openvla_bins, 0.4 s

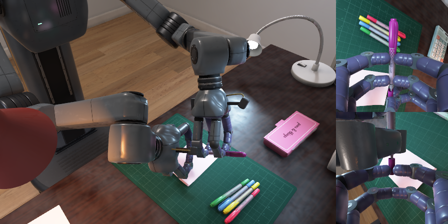R 45 108 793, 45 17 88, -6 99 -15, 2, tips 22 -10 155, 22 11 156, -22 6 154, -22 -7 153. L 121 116 744, 9 98 16, -45 18 -88, 4, tips 22 11 154, 22 -12 154, -22 -12 154, -22 11 155. Camera 693, -1 -74 -67

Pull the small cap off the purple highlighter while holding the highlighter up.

119 128 134 128 128 128 0 128 128 128 128 128 128 128 128 128 128 128 128 137 129 124 128 128 128 0 128 128 128 128 128 128 128 128 128 128 128 128
